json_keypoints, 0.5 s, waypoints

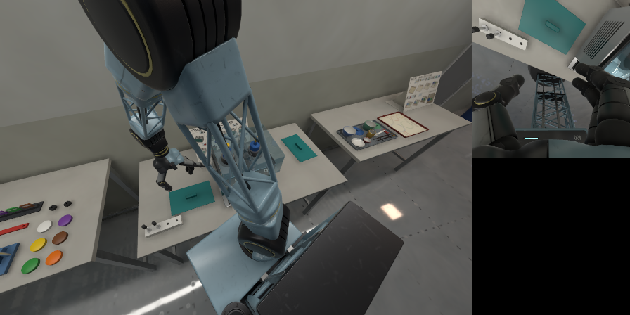R 475 115 342, -14 -9 -99, 12 -99 7, 94, tips 0 -65 176, 30 53 178, 0 52 178, -30 121 160. Base. Camera 0 156 992, 49 -39 -78, -62 -79 0
{"arm": {"points": [492.2, 125.4, 460.1, 468.2, 171.8, 337.8, 481.7, 58.4, 345.7], "thumb": [0.0, -65.2, 175.6], "index": [30.3, 52.8, 177.9], "middle": [0.0, 52.5, 177.8], "ring": [-30.3, 121.0, 160.3]}, "base": [0.0, 0.0, 0.000]}

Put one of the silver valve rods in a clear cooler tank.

{"arm": {"points": [507.1, 268.6, 393.5, 472.2, 285.6, 273.7, 497.7, 213.2, 280.7], "thumb": [0.0, -47.4, 175.7], "index": [30.3, 30.7, 178.0], "middle": [0.0, 30.3, 177.8], "ring": [-30.3, 124.7, 156.4]}}
